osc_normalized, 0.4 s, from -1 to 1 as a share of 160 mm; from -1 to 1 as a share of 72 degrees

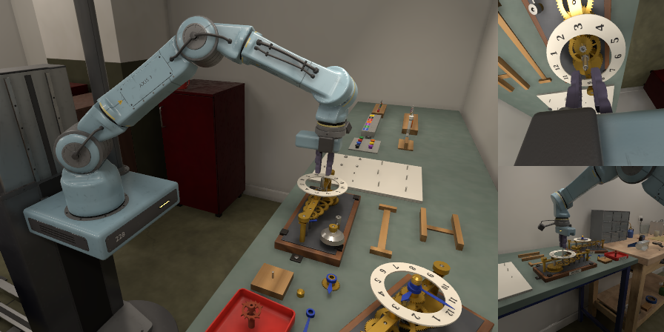R 652 196 133, 1 -1 -100, -100 1 -1, 14. Base. Camera 781 -530 461, -39 83 -41, 91 42 0

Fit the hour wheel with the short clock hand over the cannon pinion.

[0.150, -0.384, -0.031, 0.000, 0.000, 0.000, 0.61, 0.000, 0.000, 0.000]
